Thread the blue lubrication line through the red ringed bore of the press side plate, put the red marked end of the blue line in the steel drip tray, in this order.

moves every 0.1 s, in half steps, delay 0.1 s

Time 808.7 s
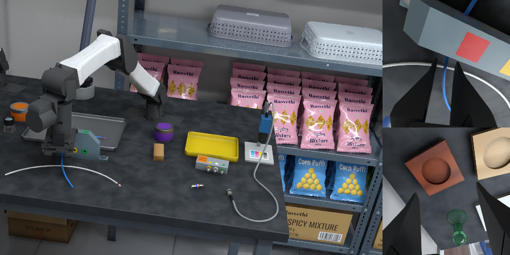C527 R327664597501600501597499477075 L430685557498600499600502505024

L528420477492500502500
L543382472487500505509
L562380484487502507500
L576384493490502509504
L571384496486502511500
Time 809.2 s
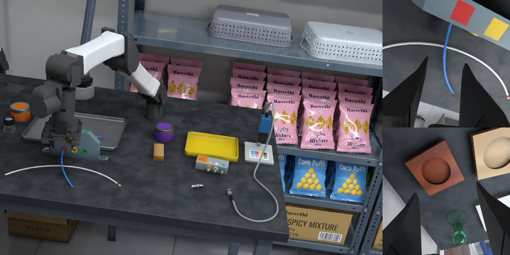C527 R327664597501600501597499477075 L435673552495600494600505507050

L552392494482504512500
L531420501
hold
L504470507
hold
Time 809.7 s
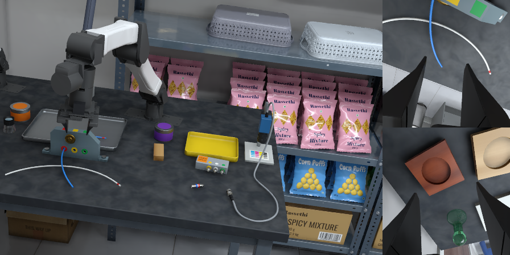C527 R327664597501600501597499477075 L442662551492599488599509506050

hold
hold
hold
hold
hold
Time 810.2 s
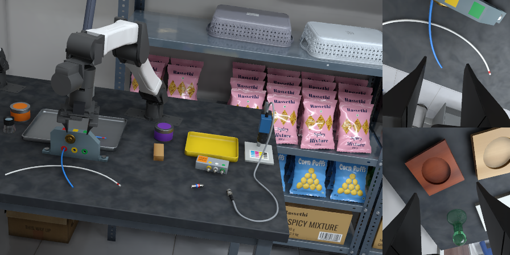C527 R327664597501600501597499477075 L442662551492599488599509505050

hold
hold
hold
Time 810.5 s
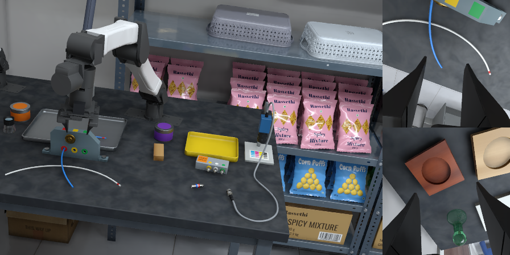C527 R327664597501600501597499477075 L442662551492599488599509505050

hold
hold
hold
hold
hold
L498478502
done
